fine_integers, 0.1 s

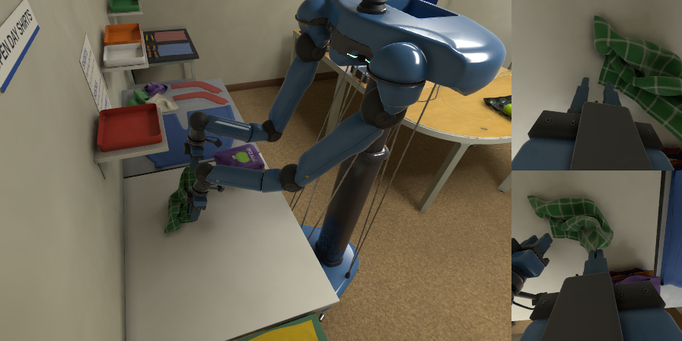R 557 -205 167, 20 1 -98, 2 -100 0, 2. L 596 -43 59, 29 0 -96, -1 -100 0, 30. Base. Camera 621 761 1023, -25 -69 -68, -95 31 3
55729,-20523,16698,-31199,-306,-3227,214,59647,-4267,5855,-31060,94,-4676,2979,0,0,0

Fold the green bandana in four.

55757,-20534,16678,-31194,-313,-3219,0,60476,-5117,4824,-31168,494,-4416,2979,-4,6,1
